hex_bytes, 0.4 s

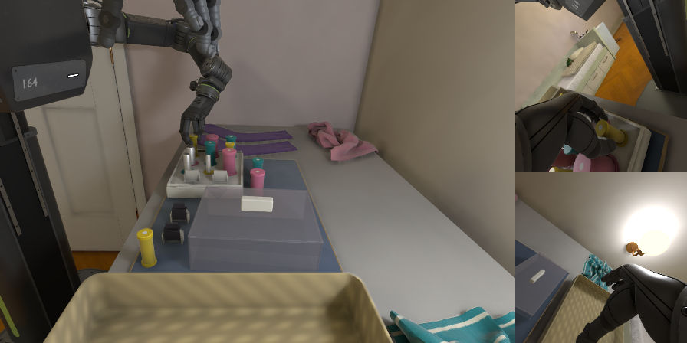R -91 9 286, 0 100 0, 99 0 -13, 81, tips 13 -10 103, 18 89 104, 3 90 105, -11 90 102, -24 88 86. L -167 272 757, 0 100 -4, 46 3 89, 28, tips 13 -17 105, 21 -58 105, 6 -58 105, -8 -35 49, -18 -35 44. Base. Camera 1143, 2 43 90, 100 -5 0

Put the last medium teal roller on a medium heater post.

80080080080080080000080080080080080080080080080080080080080080080074B7F96AE80080080076E7FF8038007F47DA8018007E08008018028217FF813826800800800
